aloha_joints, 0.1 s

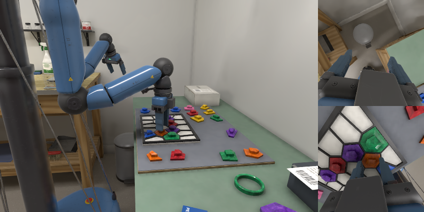R joints 2 -7 120 0 -113 46, 381 -225 58, 0 0 -100, -74 -68 0, 42. L joints 40 -5 137 0 -106 -3, 357 448 177, 33 28 -90, 61 -79 -2, 94. Torso joints 694. Base. Camera 75 -895 377, 38 87 -31, 92 -40 1
[0.697, -0.092, 2.395, -0.002, -1.851, -0.050, 1.00, 0.032, -0.120, 2.086, 0.000, -1.965, 0.795, 0.44, 0.694, 0.000, 0.000, 0.000]

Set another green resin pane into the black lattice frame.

[0.695, -0.091, 2.395, -0.003, -1.852, -0.048, 1.00, 0.107, -0.071, 2.048, 0.000, -1.977, 0.660, 0.47, 0.694, 0.000, 0.000, 0.000]
